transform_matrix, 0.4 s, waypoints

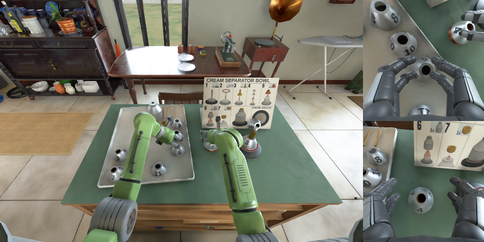R 602 -168 93, 70 -1 -71, 6 -100 7, 109, tips 19 -63 147, 18 63 147, -18 63 147, -18 -63 147. L 574 28 67, 28 -44 -85, -58 -78 21, 30, tips 18 23 147, 18 -23 147, -18 -23 147, -18 23 146. Base. Camera 114 -1 694, 70 0 -72, 0 -100 0
right matrix: 0.707 0.060 0.705 0.602 0.092 -0.996 -0.008 -0.168 0.701 0.070 -0.709 0.093; gripper: 0.109; thumb: 0.019 -0.063 0.147; index: 0.018 0.063 0.147; middle: -0.018 0.063 0.147; ring: -0.018 -0.063 0.147
left matrix: 0.764 -0.582 0.277 0.574 -0.438 -0.784 -0.439 0.028 0.473 0.215 -0.855 0.067; gripper: 0.030; thumb: 0.018 0.023 0.147; index: 0.018 -0.023 0.147; middle: -0.018 -0.023 0.147; ring: -0.018 0.023 0.146
base: 0.000 0.000 0.000

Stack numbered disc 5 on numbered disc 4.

right matrix: 0.704 0.040 0.709 0.601 0.028 -0.999 0.028 -0.166 0.710 0.000 -0.704 0.056; gripper: 0.110; index: 0.018 0.062 0.147; middle: -0.018 0.062 0.147
left matrix: 0.764 -0.582 0.277 0.574 -0.438 -0.784 -0.440 0.028 0.473 0.215 -0.855 0.067; gripper: 0.031; index: 0.018 -0.024 0.147; ring: -0.018 0.023 0.147
